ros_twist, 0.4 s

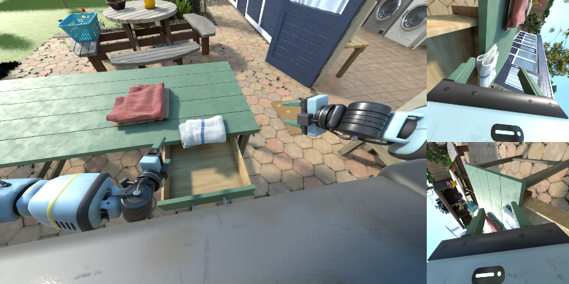R 492 -340 983, 79 21 -58, -56 -15 -81, 56. L 467 117 890, 92 -20 -35, 34 -7 94, 94. Base. Head -10 55. Camera 167 -12 1339, 57 -10 -82, -17 -98 0

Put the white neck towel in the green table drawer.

right_twist: {linear: {x: 0.000, y: 0.000, z: 0.000}, angular: {x: 0.00, y: 0.00, z: 0.00}}
right_gripper: {position: 0.056}
left_twist: {linear: {x: 0.013, y: -0.140, z: -0.060}, angular: {x: -0.02, y: -0.12, z: 0.19}}
left_gripper: {position: 0.094}
cmd_vel: {linear: {x: 0.000, y: 0.000}, angular: {z: 0.000}}
head: {pan: 0.00, tilt: 0.00}
